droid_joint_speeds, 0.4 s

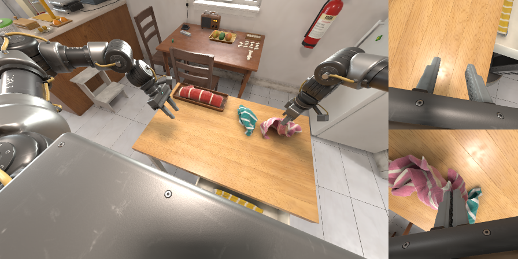R joints 99 23 -114 76 -72 13 87, 609 -239 1019, 0 0 -100, -84 54 -1, 2. L joints 92 63 -101 119 -52 16 -116, 444 259 1053, 1 -57 -82, -100 -8 5, 41. Torso joints 838. Base. Camera 115 26 1520, 50 20 -84, 37 -93 0

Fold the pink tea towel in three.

[0.03, 0.00, -0.03, 0.03, 0.03, 0.02, 0.02, 0.99, 0.00, 0.00, 0.00, 0.01, 0.00, 0.00, 0.00, 0.63, -0.001, 0.000, 0.000, 0.000]
